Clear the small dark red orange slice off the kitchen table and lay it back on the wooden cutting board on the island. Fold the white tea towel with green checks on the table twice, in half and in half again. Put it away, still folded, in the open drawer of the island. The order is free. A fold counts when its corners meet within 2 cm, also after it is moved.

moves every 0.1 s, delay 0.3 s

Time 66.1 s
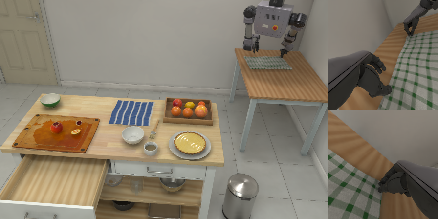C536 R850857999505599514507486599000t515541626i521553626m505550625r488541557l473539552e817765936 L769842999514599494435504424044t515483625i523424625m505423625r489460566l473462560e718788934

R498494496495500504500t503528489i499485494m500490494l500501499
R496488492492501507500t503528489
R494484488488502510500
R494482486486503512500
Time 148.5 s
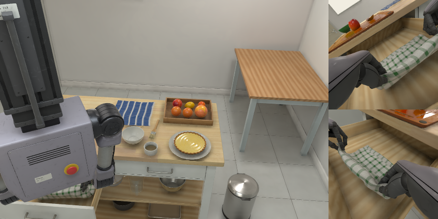C536 R387845524472584454456531584000t514542624i521555627m505559623r488543556l472540551e436751465 L326843518515599499490501400002t513459624i521445627m505439624r488457556l472460551e347747440

Re503521488 Le509524489
Re502521489 Le509524490
Re501519491 Le507521492
Re501517493 Le506518494
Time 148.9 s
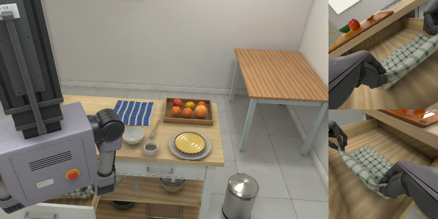C536 R387845524473584454456531584000t514542624i521555627m505559623r488543556l472540551e437759460 L326843518515599499490500400002t513459624i521445627m505439624r488457556l472460551e351757435

R500500500e500513495 Le504514496
R500501500e500510496 L500501500e503510497
Re500506498 Le501506499
hold
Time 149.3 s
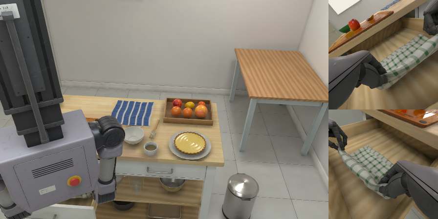C536 R387845524473584454456531584000t514542624i521555627m505559623r488543556l472540551e438766456 L326843518515599499490500400002t513459624i521445627m505439624r488457556l472460551e354764432

hold
hold
R501504495499498501500 L500504496496500499500
R502507490499497502500 L500508491492499498500
